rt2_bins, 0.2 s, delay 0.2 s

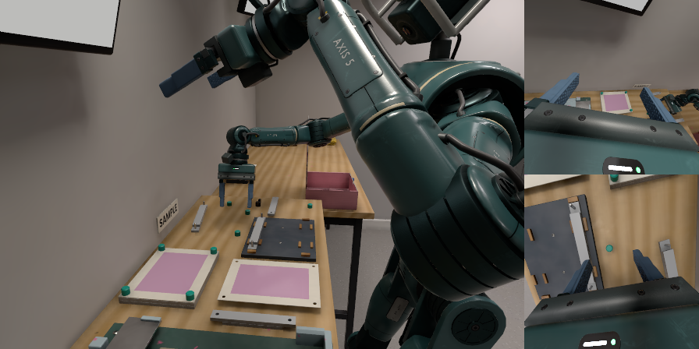R 498 -197 97, 0 32 -95, 100 5 2, 74. L 460 257 468, 85 -29 -45, -29 -95 6, 110. Base. Camera 295 773 482, 12 -95 -28, -99 -12 0

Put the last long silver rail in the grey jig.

0 155 110 123 124 124 134 23 128 128 128 128 128 128 0 128 128 128
